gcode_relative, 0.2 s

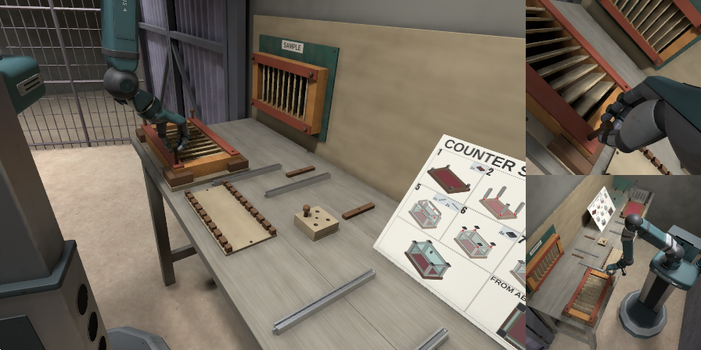R 251 -340 109, 3 -1 -100, 42 -91 2, 9, tips 14 35 125, 25 60 126, 6 58 125. Base. Camera -598 -374 482, 84 -24 -49, -25 -97 3

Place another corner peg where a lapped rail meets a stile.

G91 G1 X-0.8 Y-0.6 Z-5.1 A0.0 B0.0 C0.0 S0.0
